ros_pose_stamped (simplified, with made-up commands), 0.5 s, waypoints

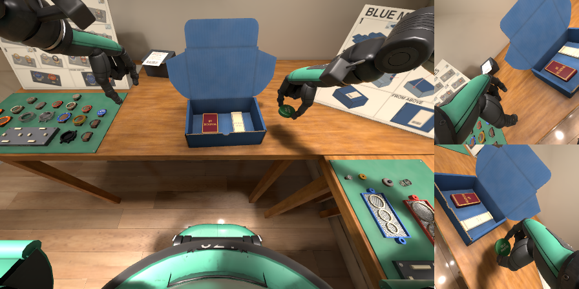R 449 -196 994, 1 1 -100, 88 47 1, 25, tips 15 17 125, 15 69 125, 7 45 63, -10 43 56, -22 42 51. L 445 221 1056, -1 0 -100, -98 21 1, 39, tips 15 -9 124, 15 -84 125, 6 -43 74, -10 -40 66, -22 -39 60. Base. Head 0 48. Camera 136 0 1272, 56 0 -83, 0 -100 0
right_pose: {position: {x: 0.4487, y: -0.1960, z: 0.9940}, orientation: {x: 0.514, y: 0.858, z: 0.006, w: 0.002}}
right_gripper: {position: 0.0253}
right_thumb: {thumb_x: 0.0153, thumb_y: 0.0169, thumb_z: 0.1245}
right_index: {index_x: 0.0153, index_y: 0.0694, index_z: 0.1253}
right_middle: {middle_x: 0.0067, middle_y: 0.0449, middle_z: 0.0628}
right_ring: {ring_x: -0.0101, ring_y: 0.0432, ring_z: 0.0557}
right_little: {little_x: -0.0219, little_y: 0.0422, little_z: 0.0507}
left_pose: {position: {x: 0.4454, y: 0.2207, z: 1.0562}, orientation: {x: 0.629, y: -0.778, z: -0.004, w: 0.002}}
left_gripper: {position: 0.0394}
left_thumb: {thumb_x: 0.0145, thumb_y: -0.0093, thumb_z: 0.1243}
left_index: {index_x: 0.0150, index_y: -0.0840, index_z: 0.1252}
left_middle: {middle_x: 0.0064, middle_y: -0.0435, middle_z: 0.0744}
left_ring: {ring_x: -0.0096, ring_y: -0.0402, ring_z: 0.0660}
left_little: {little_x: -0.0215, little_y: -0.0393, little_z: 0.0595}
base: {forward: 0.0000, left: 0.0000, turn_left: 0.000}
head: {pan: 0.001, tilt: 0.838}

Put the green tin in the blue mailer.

right_pose: {position: {x: 0.4701, y: -0.0483, z: 0.9800}, orientation: {x: 0.631, y: 0.775, z: 0.010, w: -0.003}}
right_gripper: {position: 0.0102}
right_thumb: {thumb_x: 0.0169, thumb_y: 0.0354, thumb_z: 0.1214}
right_index: {index_x: 0.0170, index_y: 0.0534, index_z: 0.1214}
right_middle: {middle_x: 0.0067, middle_y: 0.0450, middle_z: 0.0627}
right_ring: {ring_x: -0.0102, ring_y: 0.0435, ring_z: 0.0555}
right_little: {little_x: -0.0215, little_y: 0.0422, little_z: 0.0507}
left_pose: {position: {x: 0.4453, y: 0.2207, z: 1.0559}, orientation: {x: 0.629, y: -0.778, z: -0.004, w: 0.002}}
left_gripper: {position: 0.0396}
left_thumb: {thumb_x: 0.0147, thumb_y: -0.0090, thumb_z: 0.1243}
left_index: {index_x: 0.0150, index_y: -0.0842, index_z: 0.1252}
left_ring: {ring_x: -0.0097, ring_y: -0.0401, ring_z: 0.0661}
left_little: {little_x: -0.0212, little_y: -0.0386, little_z: 0.0588}
base: {forward: -0.0002, left: 0.0000, turn_left: 0.000}
